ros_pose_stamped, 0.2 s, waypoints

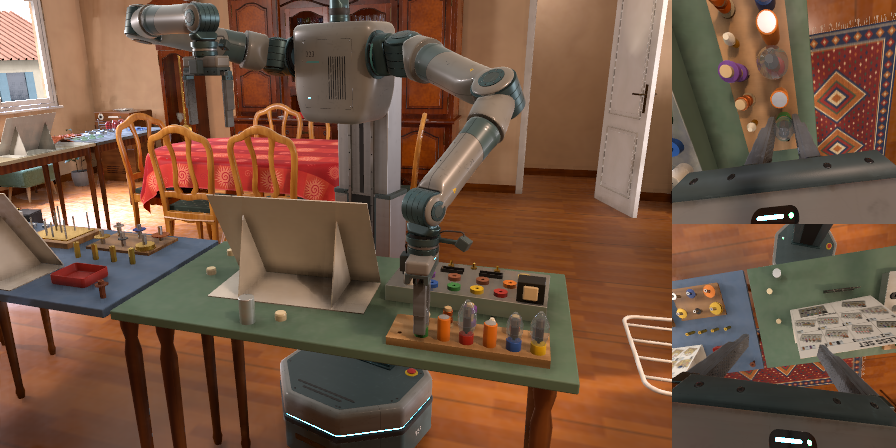R 512 -104 1235, 0 0 -100, 0 100 0, 128. L 566 557 844, -1 0 -100, 96 28 -1, 30. Base. Camera 1522 1029 1394, -78 -56 -29, -58 81 -2
right_pose: {position: {x: 0.5119, y: -0.1037, z: 1.2354}, orientation: {x: 0.000, y: -1.000, z: 0.001, w: 0.001}}
right_gripper: {position: 0.1280}
left_pose: {position: {x: 0.5658, y: 0.5568, z: 0.8441}, orientation: {x: -0.601, y: -0.799, z: 0.001, w: 0.003}}
left_gripper: {position: 0.0304}
base: {forward: 0.0000, left: 0.0000, turn_left: 0.000}

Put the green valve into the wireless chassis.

right_pose: {position: {x: 0.5121, y: -0.1037, z: 1.2354}, orientation: {x: 0.000, y: -1.000, z: 0.001, w: 0.001}}
left_pose: {position: {x: 0.5565, y: 0.5559, z: 0.8694}, orientation: {x: -0.601, y: -0.799, z: 0.001, w: 0.002}}
left_gripper: {position: 0.0000}
